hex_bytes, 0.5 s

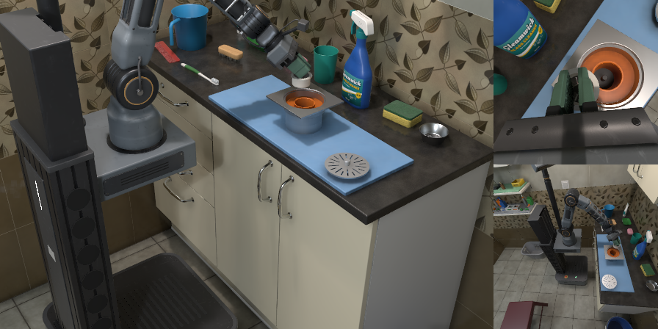R 152 809 1639, 72 68 -15, -19 -1 -98, 11. Base. Camera 965, 0 56 83, 100 0 0

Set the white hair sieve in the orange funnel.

7E3A4993A7907F7868EA0800800800
